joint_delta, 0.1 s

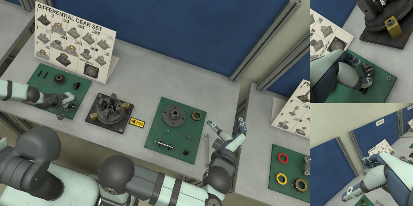R joints 170 -11 -91 107 -80 -6 74, 384 -425 1380, 83 44 -36, 47 -88 0, 81, tips 13 -10 103, 18 89 104, 3 90 105, -11 90 102. L joints 133 45 26 131 23 22 -42, 440 189 892, -2 -5 -100, -94 33 1, 21, tips 13 -17 104, 13 -62 105, 5 -38 52, -8 -36 48. Torso joints 714. Base. Camera 33 -221 2039, 45 2 -89, 31 -94 13

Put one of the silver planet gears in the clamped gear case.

R500500500501500500500500 L495502500500495505502485t501483496i502517496m500500500r500500500 B500500500
